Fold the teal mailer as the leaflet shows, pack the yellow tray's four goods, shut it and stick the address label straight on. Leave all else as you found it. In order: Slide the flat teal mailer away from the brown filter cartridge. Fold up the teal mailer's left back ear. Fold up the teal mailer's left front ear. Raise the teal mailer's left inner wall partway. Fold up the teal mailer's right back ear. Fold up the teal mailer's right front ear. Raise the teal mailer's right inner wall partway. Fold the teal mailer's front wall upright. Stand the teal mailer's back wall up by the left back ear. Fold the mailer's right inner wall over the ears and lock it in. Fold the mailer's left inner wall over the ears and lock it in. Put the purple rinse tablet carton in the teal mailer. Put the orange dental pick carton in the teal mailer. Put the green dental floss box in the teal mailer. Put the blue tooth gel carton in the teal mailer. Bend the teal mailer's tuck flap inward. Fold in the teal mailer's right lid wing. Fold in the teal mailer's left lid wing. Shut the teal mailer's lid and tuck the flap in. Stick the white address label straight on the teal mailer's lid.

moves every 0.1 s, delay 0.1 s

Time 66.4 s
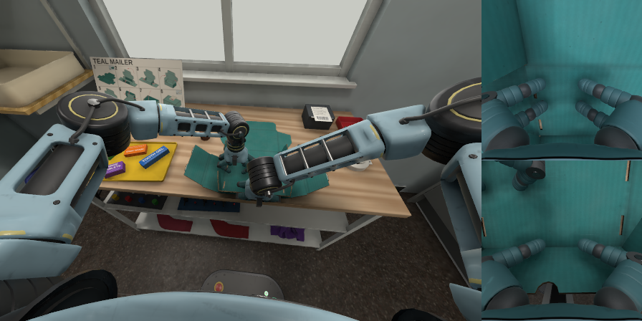C550 R514626317502597523600500491039t519472612i519528612m481528612r481472612e579535295 L495629346500600500600500491039t519528612i519473612m481472612r481528612e434546311 E506550

R500513504480500502500
R500515502483500502500e497517504
R500516501487500502500 L498508499
R500512500491500501500 L497497498
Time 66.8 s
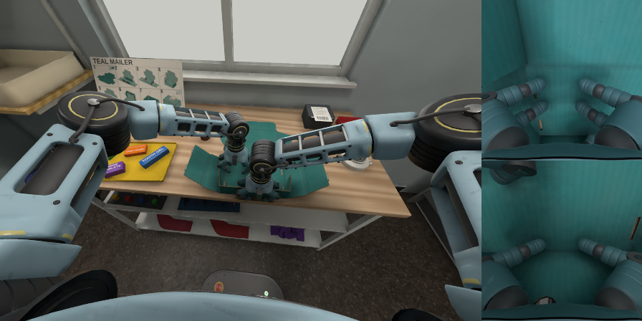C550 R514629318500600501600500492039t519473612i519527612m481528612r481472612e579540296 L495629346500600500600500491039t519528612i519473612m481472612r481528612e434546311 E506550

Rm500499500 L496485498
Rr500501500 L494473501502500500500t500502501
Rm500499499r500501499 L491466504505500499500t500500499i500500499m500501499r500500499
Ri500502502 L485466509508500499500t500499499i500502498r500498498
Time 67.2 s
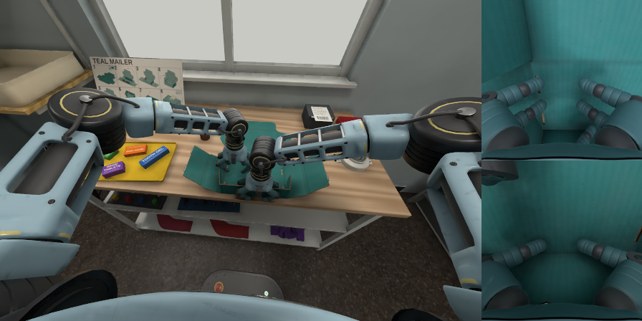C550 R514629317499600498600501492036t518474611i519526610m481528612r481472612e579540296 L494624346500600501600500491042t519529613i519470614m481470614r481530614e431541310 E506550

Rt500498502i500503503 L479470515511500499500m500502498
L478477520511500499500
L481486523511500500500
L487498527508500500500
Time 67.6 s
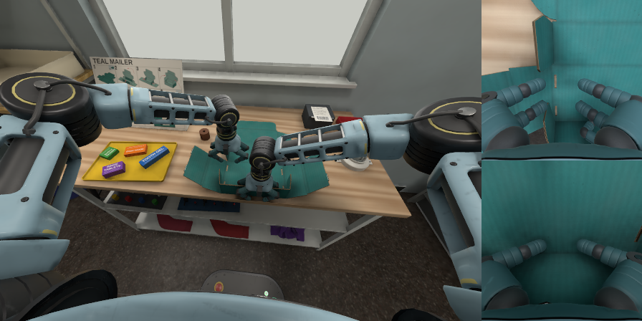C550 R514629318499600498600501492036t518474611i519526610m481527611r481473611e579540296 L487614351502599514600500491039t519528612i519473612m481472612r481528612e423536307 E506550

Rt500497503i500504504 L492508530506500500500
L495516532504500500500e511510505
Ri500505504m500501500r500499500 L497518531504500500500
Ri500505505r500499501 L498513522
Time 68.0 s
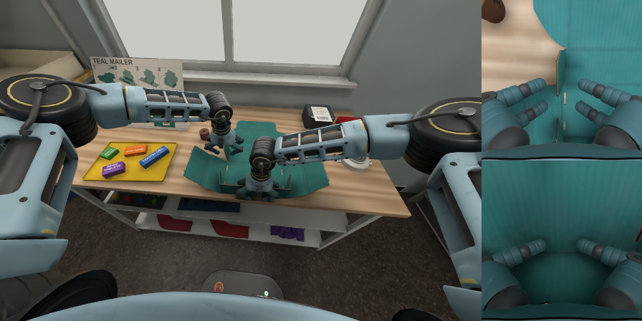C550 R514629318499600498600501492036t518474611i519526610m481527611r481473611e579540296 L484616362502598520600500491039t519528612i519473612m481473612r481528612e426539308 E506550

Rt500496504m500501501
Ri500506505
hold
Rt500495504i500506505
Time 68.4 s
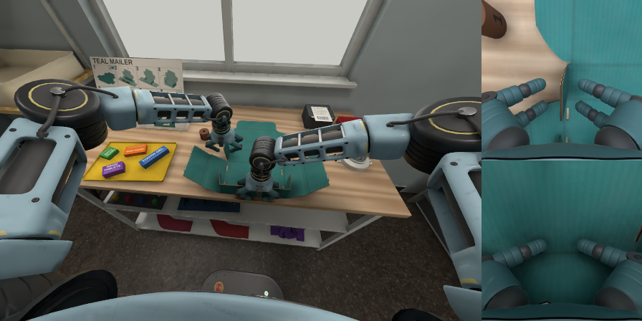C550 R514629318499600498600501491036t519474611i519526611m481528612r481472612e579540296 L484618366502597523600500491039t519528612i519473612m481473612r481528612e427540309 E506550

hold
Rt500494504i500507506
hold
L500501501
Rt500494504i500508506
hold
Rt500493504i500509506r500501500
Rm500499499r500501499
hold
Ri500510506
Rt500492504 Lt500497498i500503498m500503498r500497498
R501511500i500511506
Lt500497498i500503498m500503498r500497498
Rr500499500 Lt500497499i500503499m500503499r500497499
Rt500491504i500512506 Lt500497499i500503499m500503499r500497499
Lt500496499i500504499m500504499r500496499
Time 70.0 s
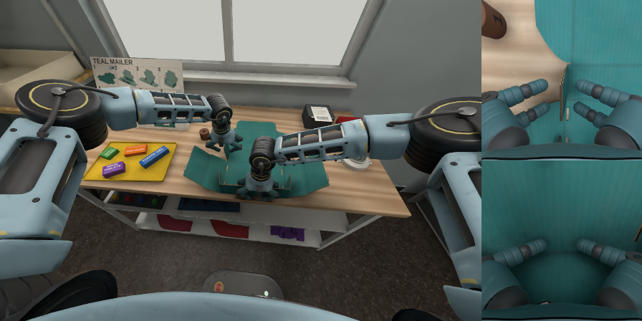C550 R514629318499600498600501491036t519474612i519526611m481527611r481473611e579540296 L484619366502597523600500491030t519523610i519476610m481476610r481524610e427540309 E506550

Rm500501501 Lt500495499i500506499m500506499r500494499
Ri500513507 Lt500495500i500505500m500505500
Rr500499501 Lt500495500i500505500m500505500r500495500
Rt500490504i500514507 L500501501t500495500i500505500m500505500r500495500
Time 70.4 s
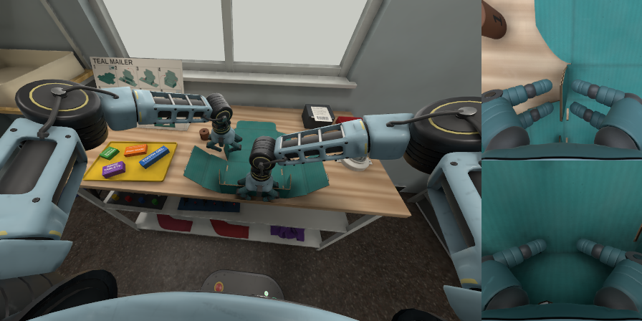C550 R514629318499600498600501491036t519473612i519526611m481528612r481473611e579540296 L484619366502597523600500491019t519518609i519482609m481482609r481518609e427540309 E506550

Lt500495500i500505500m500505500r500495500
Lt500495500i500505500m500505500r500495500
Ri500515507 Lt500495500i500505500m500505500r500495500
Lt500495500i500505500m500505500r500495500
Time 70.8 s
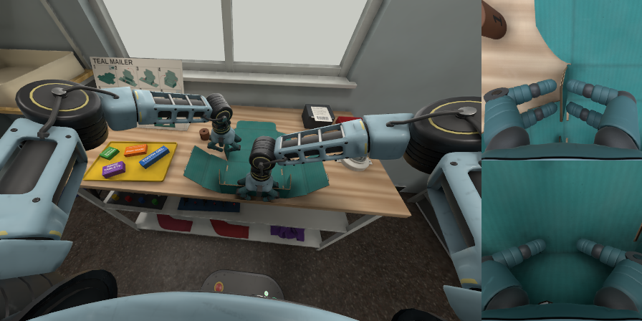C550 R514629318499600498600501491037t519473612i519526611m481528612r481472612e579540296 L484619366502597523600500491008t519512609i519487609m481487609r481513609e427540309 E506550

Lt500495500i500505500m500505500r500495500
Ri500516506m500499499 Lt500495500i500505500m500505500r500495500
Ri500516506 Lt500495500i500503500m500505500r500495500
Ri500517506 Lt500500499i500501499m500500499r500499499
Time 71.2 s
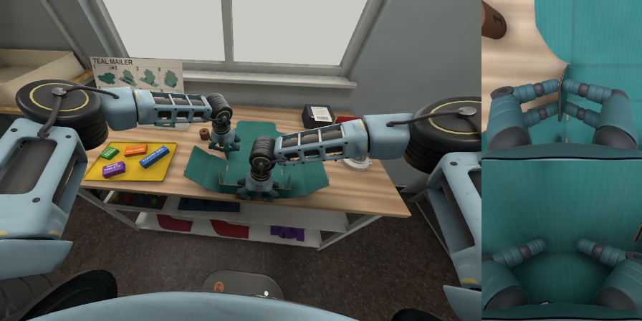C550 R514629318499600498600501491037t519473612i519526611m481527612r481472612e579540296 L484619366502597523600500491000t519507610i519491610m481492609r481508610e427540309 E506550

Ri500517507 Lt500497496i500507494m500505495r500494495
Rr500500499 Lt500494493i500513489m500511490r500489490
Rt500490504 Lt500491492i500515486m500514487r500486487
Ri500517507 Lt500492494i500514489m500512490r500487489
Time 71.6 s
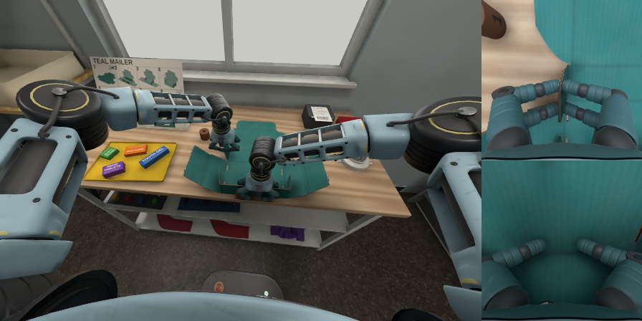C550 R514629318499600498600501491038t519473612i519526611m481527611r481473612e579540296 L484619366502597523600500492000t519506607i519493608m481494608r481508608e427540309 E506550

Ri500518507
hold
Rm500501500
Li500513489
Ri500519507
Rm500501500
Rt500490505m500501501
Rr500499501
Ri500519507 L500500501500501500500
R501512500
hold
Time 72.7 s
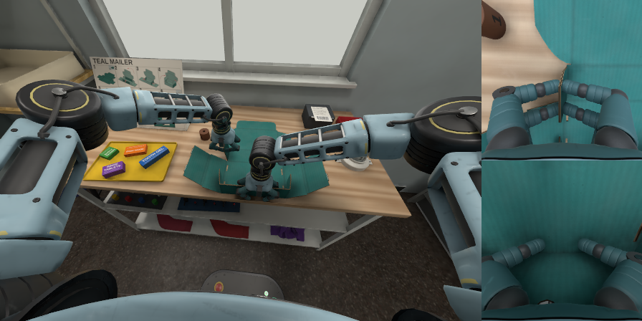C550 R514629318499600499600501492040t519472612i519528612m481528612r481472612e579540296 L484619366502597523600500491000t519506607i519493608m481494608r481507608e427540309 E506550

hold
Rt500491504
hold
Rt500492504
Rt500492503
Rr500500499
hold
Rm500499499 Lt500493495i500513488m500495504r500502502
Lt500493496m500491505r500509505
Lm500491505r500500503
Rt500493503 Lm500495504r500496501
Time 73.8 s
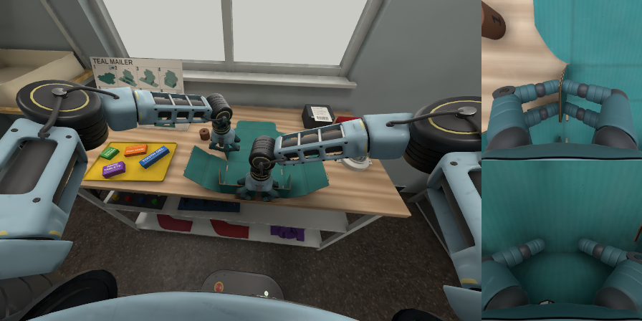C550 R514629318499600499600501492040t519472612i519528612m481527612r481473611e579540296 L484619366502597523600500491000t519506608i519493608m481490611r481511610e427540309 E506550

Lm500500503r500496502
Lr500496501
Rt500493502 Lm500502502r500496501
hold
Ri500517506r500499500
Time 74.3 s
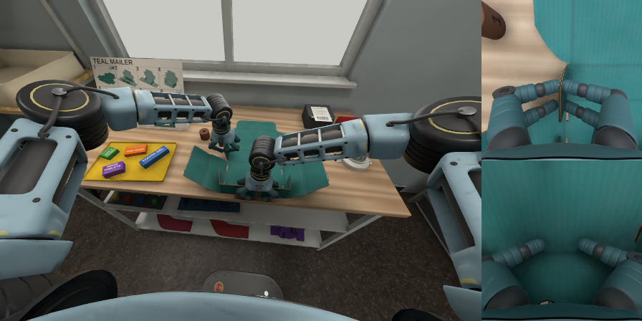C550 R514629318499600499600501492040t519472612i519528612m481527611r481473611e578540297 L484619366502597522600500491000t519506608i519493609m481488615r481509613e427540309 E506550

Rm500501501r500499501 Lm500499503r500496501
Rt500494502 Lm500498503
Lm500498503r500496501
Lm500497503r500496501
Lm500497503
Lm500497503r500496501
L499500500m500497503r500495501
L499498496m500497503
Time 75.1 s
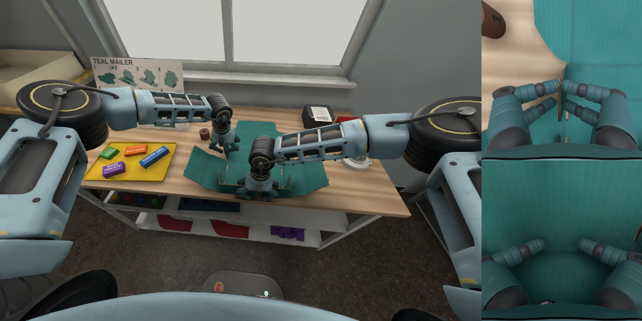C550 R514629318499600498600501492040t519472612i519528612m481528612r481472612e578540297 L484618366502597522600500491000t519506608i519492609m481483621r481508615e427540309 E506550

L499495491m500497503r500495501
Rm500499499 L499492486m500497503r500495501
Rt500495501r500500499 L498491480m500496503r500495501
L498491476r500495501
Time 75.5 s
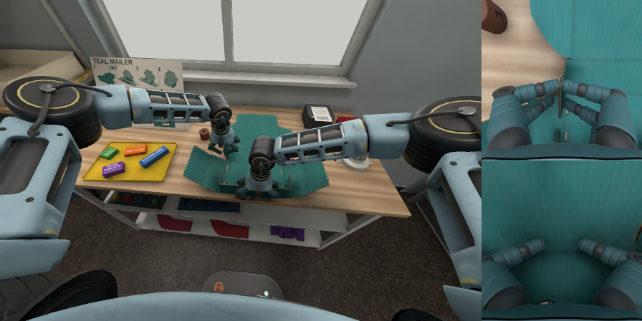C550 R514629318499600498600500492040t519472612i519528612m481527612r481472612e578540296 L484616362502597523600500491000t519506608i519492609m481480624r481509619e424538308 E506550

Ri500516506 L498493472
L497496470r500506504
L497499470r500510504
L497503471r500512505
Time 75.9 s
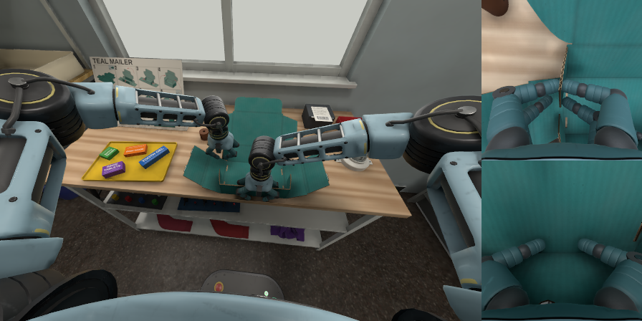C550 R514629318500600498600500492040t519472612i519528612m481527611r481473611e578540296 L483614352502597524600500491000t519506608i519492609m481478626r481511623e419535305 E506550

R501512500496501500500 L497506472r500507504
L498509474r500502502
Rm500501501 L498511476r500498500e496498498
Rt500495501r500499501 L498512480
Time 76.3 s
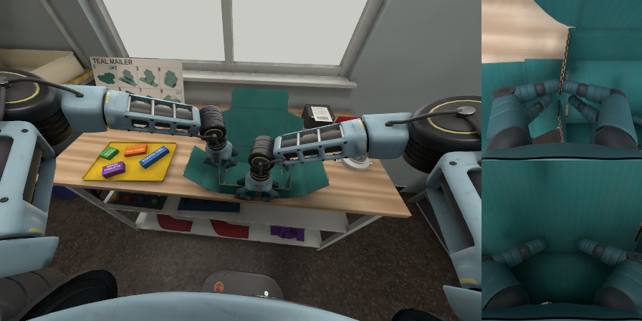C550 R514629318500600498600500491040t519472612i519528612m481527611r481473611e578540296 L483617344502597523600500491000t519506608i519493609m481478626r481518626e416534304 E506550

L499513483
L501512485
L501510488
Ri500515506 L501507493
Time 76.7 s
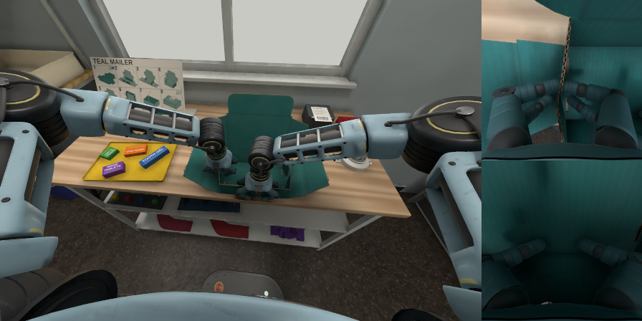C550 R514629318500600498600500491040t519472612i519528612m481528612r481472612e578540296 L483620339502597523600500491000t519506608i519493609m481478626r481516626e416535304 E506550

Rt500496501
hold
hold
Rm500499499
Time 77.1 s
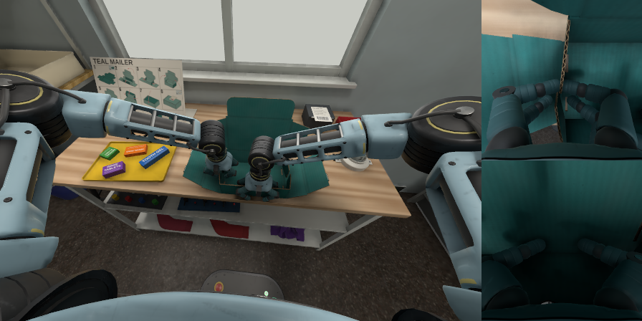C550 R514629318500600498600500491040t519472612i519528612m481528612r481472612e578540296 L483621339502597523600500491000t519506608i519493609m481478626r481516626e416535304 E506550

Rr500500499 Lm500505502r500493501
Ri500515505 Lm500507500r500492499
Lm500507500r500492499
Ri500514505 Lm500509498r500491497
Lm500509498r500491497
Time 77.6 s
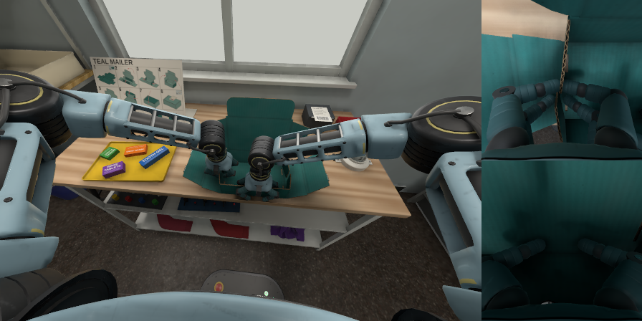C550 R514629318500600498600500491040t519472612i519528612m481527611r481473611e578540296 L483621339502597523600500491000t519506608i519493609m481484626r481509625e416535304 E506550

Lm500509498r500491497
Lm500509497r500492497
hold
Rm500501501
hold
Rr500499501
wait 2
R503501499497500501500i500513505
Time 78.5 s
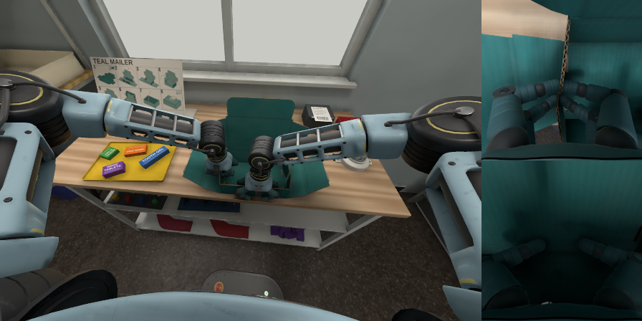C550 R514629318500600498600500491040t519472612i519528612m481528612r481472612e578540296 L483621339502597523600500491000t519506608i519493609m481489626r481504624e416535304 E506550

R504489499498500500500 L500503498
R505474498
R505460497500500500500t500500499
R506452497501500501500t500501499i500497497
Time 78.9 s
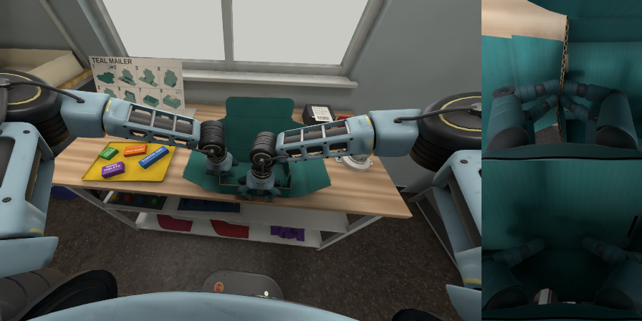C551 R515622317500600498600500491048t519471613i519535618m481528612r481472612e581536294 L483621338502597523600500491000t519506608i519493608m481489626r481504624e416534303 E506550

R511452499502500500500i500494495 L499503498
R525461503i500493495
R541471507
R553480510i500498498
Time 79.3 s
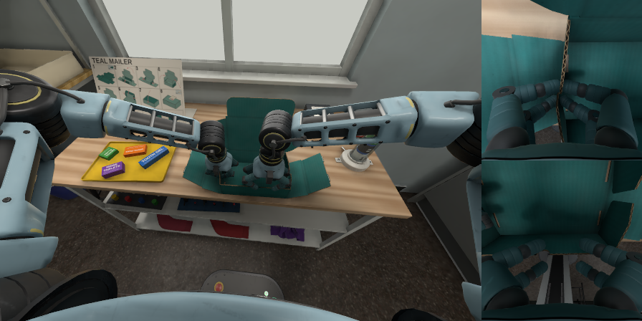C551 R522608318500600500600500491040t519472612i519529613m481528612r481472612e590530288 L483621338502597523600500491000t519506608i519493608m481489626r481504624e416535303 E506550

R559484511e540497473
R562486512e538499471
R562486511e536501470
R562487510500500500500e534505469
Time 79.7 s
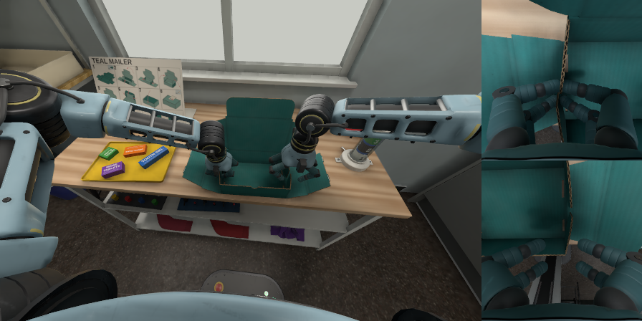C551 R543602322499600500600501491039t519472612i519528612m481528612r481472612e603529278 L483621338502597523600500491000t519506608i519493608m481489626r481504624e416535303 E506550

R563489509e531507469
R564495504500500501500e530510467
R565500500500500502500
R565504496500500502500
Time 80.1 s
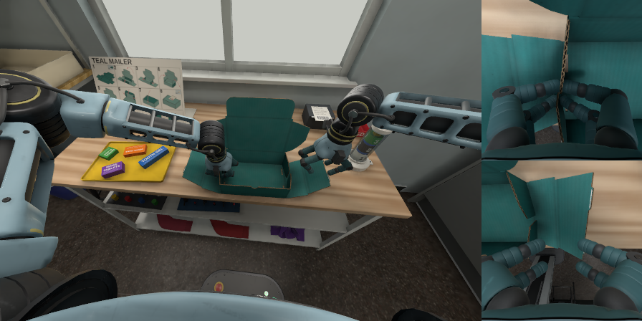C551 R565600325497600500600503491039t519472612i519528612m481528612r481472612e615533266 L483621338502597523600500491000t519506608i519493608m481489626r481504624e416535303 E506550

R562505494500500502500
R543504495
R522503497
R506501499500500500500
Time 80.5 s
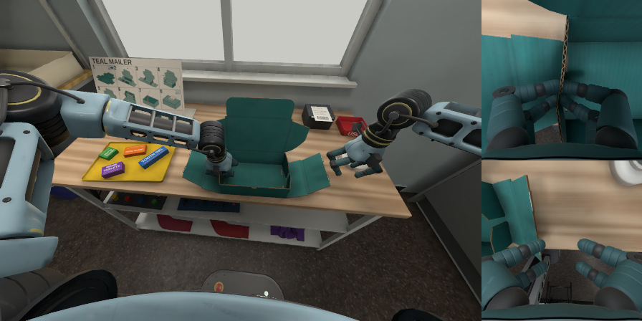C551 R581601323494600500599506491039t519472612i519528612m481528612r481472612e621538257 L482621338502597523600500491000t519506608i519493608m481489626r481504624e415535303 E506550

hold
R499500499
hold
R505508499
